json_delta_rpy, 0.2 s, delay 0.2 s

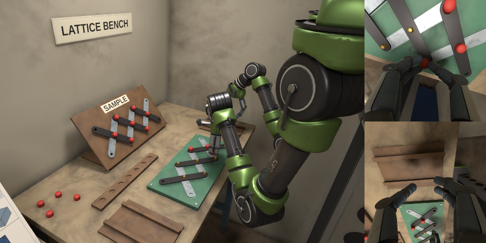R 373 -376 95, -1 0 -100, -100 -1 1, 35, tips 0 -26 145, 12 25 146, -12 26 147. L 354 -86 55, -2 8 -100, 22 -97 -8, 9, tips 0 13 144, 12 -13 147, -12 -12 146. Base. Camera 119 702 613, 39 -79 -47, -88 -46 5

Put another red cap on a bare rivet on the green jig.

{"right": {"grip": 0.28}, "left": {"grip": 0.00}}
